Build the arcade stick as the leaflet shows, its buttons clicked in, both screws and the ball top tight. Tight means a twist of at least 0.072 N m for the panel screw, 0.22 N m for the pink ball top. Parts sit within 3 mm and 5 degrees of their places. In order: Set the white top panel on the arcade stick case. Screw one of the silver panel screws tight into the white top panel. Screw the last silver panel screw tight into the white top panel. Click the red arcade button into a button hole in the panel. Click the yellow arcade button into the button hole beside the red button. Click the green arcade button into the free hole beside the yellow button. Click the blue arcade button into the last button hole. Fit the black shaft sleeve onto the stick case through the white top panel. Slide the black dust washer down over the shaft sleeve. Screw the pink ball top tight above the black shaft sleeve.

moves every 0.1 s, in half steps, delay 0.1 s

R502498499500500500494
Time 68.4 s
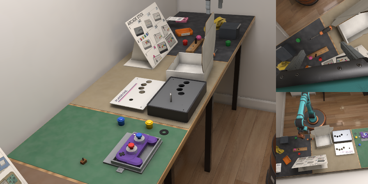C530 R593643696500600500432500427110

R495496494500498500500
R483494489500494500487
R460488473500486500500
R436484456500480500494
R420480439500474500500
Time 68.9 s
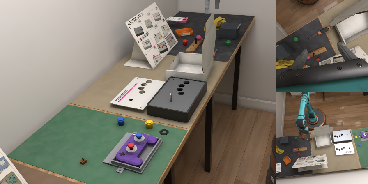C530 R587642692500600500437500422085

R417480429500470500500
R431482436499474502500
R452486450499480502500
R473490471499488502500
R489494486
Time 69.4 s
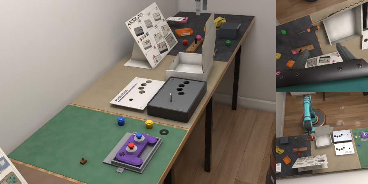C530 R572639680500600500452500412085

hold
R504496499
hold
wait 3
R506494500
hold
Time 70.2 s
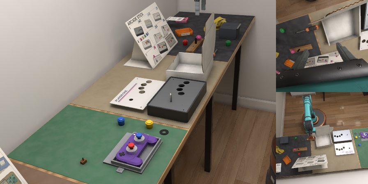C530 R572639679500600500453500412085

hold
hold
hold
B501504500
B504513500
B509527500
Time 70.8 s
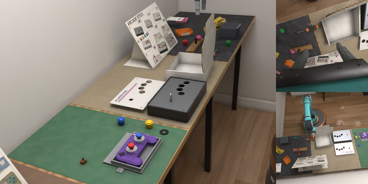C530 R571638679500600500453500412085

B513541500
B516552500
B518559500
B519562500
B519562500
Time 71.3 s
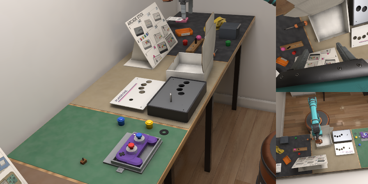C530 R547638665500600500453500412085

B518558500
B516551500
B512541500
B509529500
R506496502 B504515500
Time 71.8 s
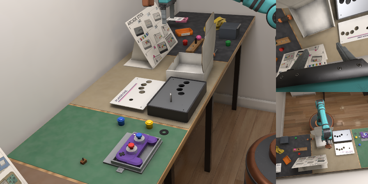C530 R525638652500600500453500412085

hold
hold
hold
hold
hold
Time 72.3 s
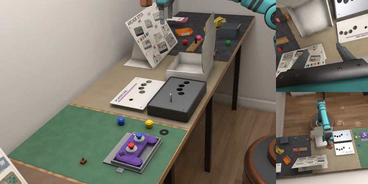C530 R524638652500600500453500412085

hold
hold
R497504491500498500493
R486514477500494500478
R468530453502486499500
R455542434502482499487
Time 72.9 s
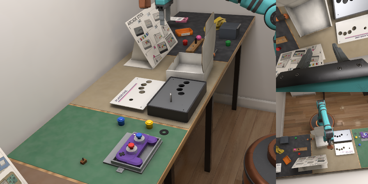C530 R522641649500600501456501410063

R445550419505478497500
R440552413505478497490
R439552411505476497500
R438554413503476497494
R442558416503476497500
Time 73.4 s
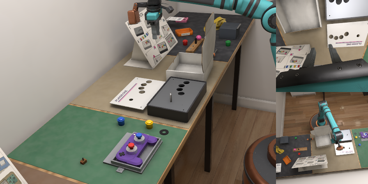C530 R507653630502600505473505404034

R443562418501476498497
R444570421498476499500
R447576426495474503500
R451586433493474504500
R456594439491476503500
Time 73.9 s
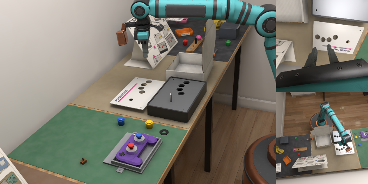C530 R494670612502600504492504400031

R466600454493482504500
R475598465495486503500
R491580483497492503500
R498556493
R502526499
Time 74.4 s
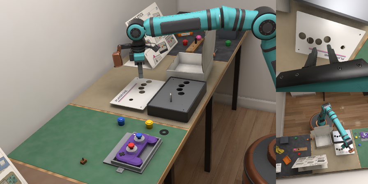C530 R488691605500600500503500400031

R502508501
hold
hold
hold
R502506499
R502518499
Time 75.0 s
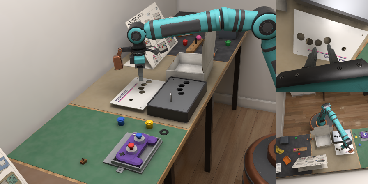C530 R488692605500600500503500400031

R501540498
R501554498
R501560498
R502554499
R502540499
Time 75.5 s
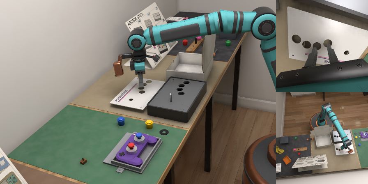C530 R488703605500600500502500400031

R502528499
hold
hold
hold
R502496501500500500469
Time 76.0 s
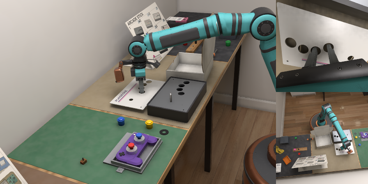C530 R488708604500600500502500400031

hold
hold
hold
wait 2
R502484499
R504468499
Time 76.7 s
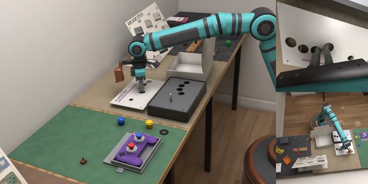C530 R488708604500600500502500400013

R509440497
R517422492
R533408481
R551410469
R573422459
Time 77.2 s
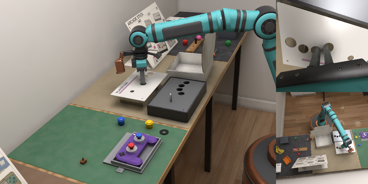C530 R493692601500600500502500400013

R586442455
R597466454
R599484454
R601494455
R601496455
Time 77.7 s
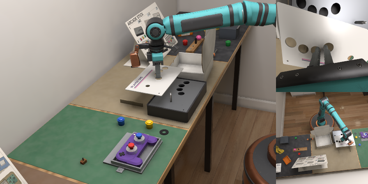C530 R513685591500600501502501400013

R600496457
R596496458
R577498466
R555498477
R529498488
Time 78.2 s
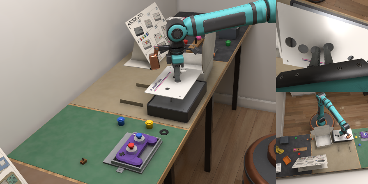C530 R532685582500600501503501400013

hold
R504496499
hold
hold
R502506501
R502516501
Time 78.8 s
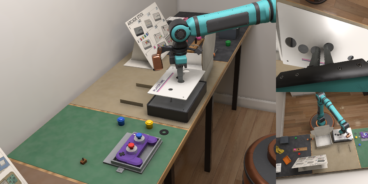C530 R533685582500600500502500400013

R502530501
R504536501
R504540501
R502542501
R502538501
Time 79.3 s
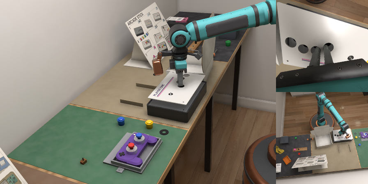C530 R533693582500600500502500400013

R502528501
R504514501
hold
R502498499
hold
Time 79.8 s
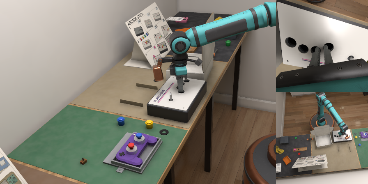C530 R533698582500600500502500400013

hold
R502498501
R502500501499502502500
R502502501
R502502499
hold
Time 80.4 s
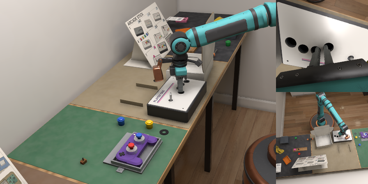C530 R533699582500600500502500400013

R502502499
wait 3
R502498501500500500500
R502498501500498500500
hold
R502498499
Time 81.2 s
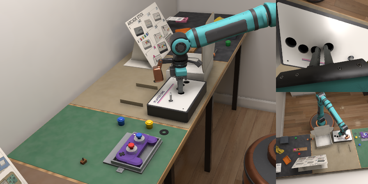C530 R533700581500600500502500400013

R504498499
hold
R506498502500502500500
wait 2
R501498502500502500500
hold
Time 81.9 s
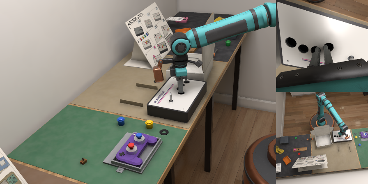C530 R533700582500600500502500400013

hold
R500496500
R501498498499500502500
hold
R502496499
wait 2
R502498499500500500514
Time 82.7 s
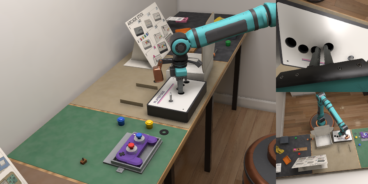C530 R533700582500600500502500400013

hold
hold
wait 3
R504480501
R503460503
R497428516501496498500
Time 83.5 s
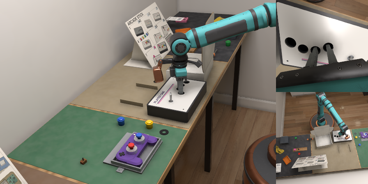C530 R533699582500600500502500400027

R490406533502492494500
R484400562503484488500
R483408587505478485500
R489424607503472484500
R498440620502468486500
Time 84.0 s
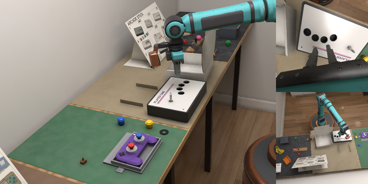C530 R530679593507600502513501401027

R510456626498466491500
R520470629497464495500
R530482630496464499500
R537486630495464503500
R543492630494464505500
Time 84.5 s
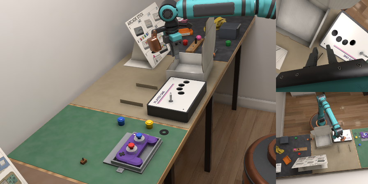C530 R533671622511599502539498408027

R545494628494464507500
R546498626494464507500
R546498626496464507500
R546498624496464507500
R546498624495464509497
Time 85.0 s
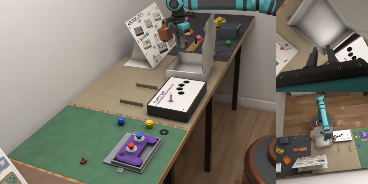C530 R543671651506600499563496423027

R544498626495466509500
R544498626495466509500
R544500626496464507500
R544504626496464507500
R542510627498464506500
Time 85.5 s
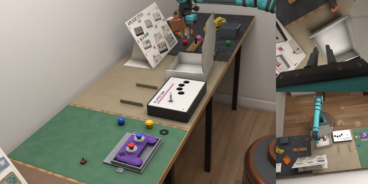C530 R553671679499600495583498444024

R540516627501464504500
R536526625503462503500
R533536622506462502500
R530552617506464500500
R526568608507466498500
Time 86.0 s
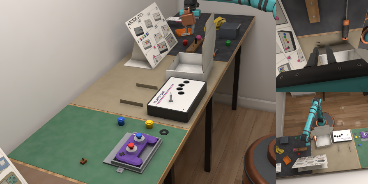C530 R562677708497600495595501470024

R521586592509470497500
R515596569509476497500
R509586540507484498500
R504564516
R499532502
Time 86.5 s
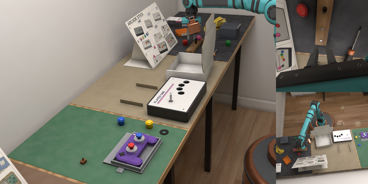C530 R566696725500600499599500490024

R499512498
hold
R501498498
hold
hold
hold
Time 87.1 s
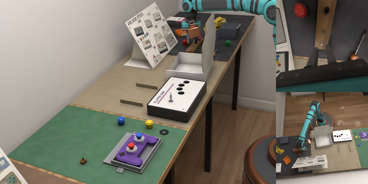C530 R566699725500600500599500490024

R499498496
hold
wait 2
R499506498
R499518498
R499536498
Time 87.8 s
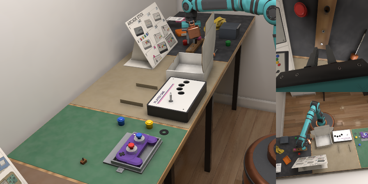C530 R565700725500600500599500490024

R500544500
R500538500
R500526500
R501512498
hold
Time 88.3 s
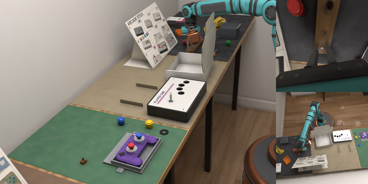C530 R565708725500600500599500490024

hold
R501496498500500500476
hold
hold
hold
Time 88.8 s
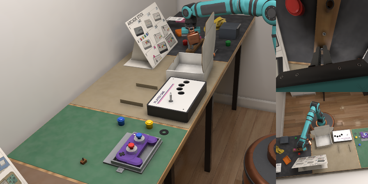C530 R565708725500600500599500490008

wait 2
R501492498
R501486498
R501480498
R501476498
R501462496
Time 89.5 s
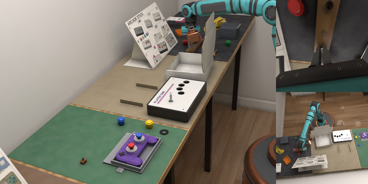C530 R565705725500600500599500490007

R500444492500498500500
R498416479497494503500
R492396462494490505500
R487392438492486506500
R478400418492480506500
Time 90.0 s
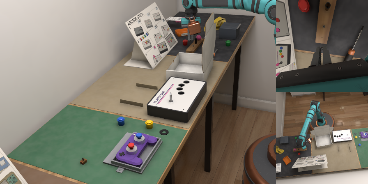C530 R564688719497600497600502495007

R471416402490476505500
R465428394492472506500
R458442387493472502500
R454448386496472501500
R450454387497472497500
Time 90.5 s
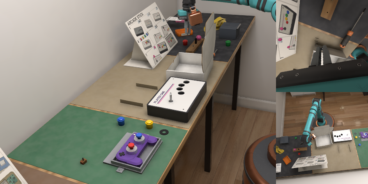C530 R555672696496600491599505515007

R450458389498472493500
R448464388500472492500
R448466387503474490500
R448470387503474490500
R449472385501472490500
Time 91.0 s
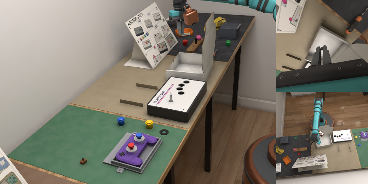C530 R543664671504600492593499536007

R451478385501472490500
R451480383501472490500
R456484381500472492500
R459488379500470494500
R467494378497470495500
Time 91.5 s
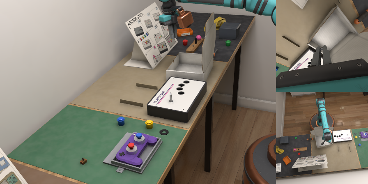C530 R531660644514599496582491556007

R472500377497470497500
R479506375496470499500
R486512373498468501500
R494516373497468503500
R500522373496468505500
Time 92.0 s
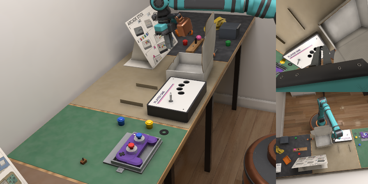C530 R526662615515599498566491575007

R504524376494468507500
R506530375496468507500
R510532376495468509500
R512534376495468509500
R516536377495468509500
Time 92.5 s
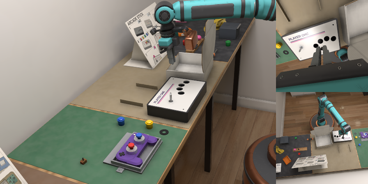C530 R527669587510599499546496589007

R515540379495468509500
R517542380497466510500
R516542382497466510500
R516548382500466508500
R517554386500468508500
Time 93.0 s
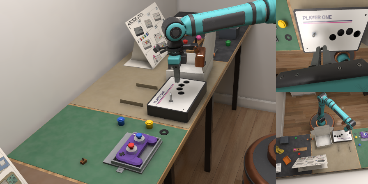C530 R529679560504600500521500598007

R516562396500470506500
R514568410498474506500
R509564442499484504500
R506550473
R504528495
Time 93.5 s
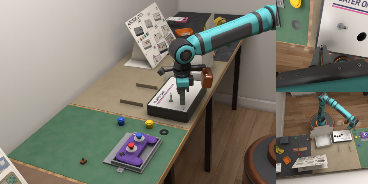C530 R531694542500600500504500600007

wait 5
R504496501
hold
hold
R506498502
R506502502
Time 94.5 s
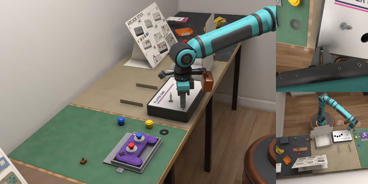C530 R532696542500600500504500600007

R506504502
R504504501
R504504499
R504504499
hold
